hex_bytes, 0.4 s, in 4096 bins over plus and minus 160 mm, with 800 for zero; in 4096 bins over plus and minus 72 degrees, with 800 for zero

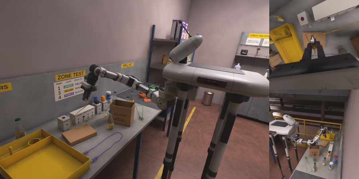R -318 441 1005, -29 95 -10, 53 25 81, 18. Base. Camera 1562, 3 32 95, 100 -9 0

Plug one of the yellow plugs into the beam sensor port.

7D180ECEB80E7F37CFFFF800800800
